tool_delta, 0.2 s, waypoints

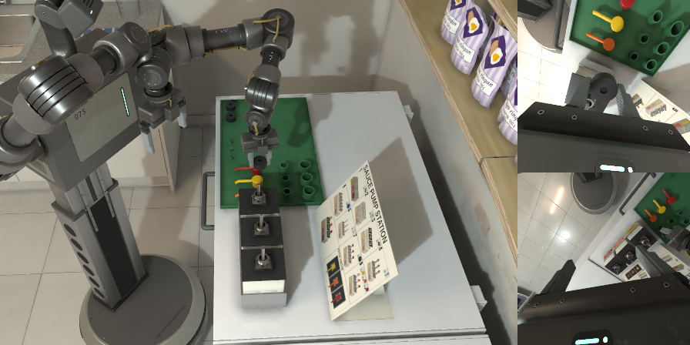R -235 891 944, 0 100 0, 58 0 82, 110. L 5 1183 1127, 0 100 0, 97 0 22, 45. Base. Camera 1434, 0 74 67, 100 0 0

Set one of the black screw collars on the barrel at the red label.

R500500501 L445489483500500484494 B500500500
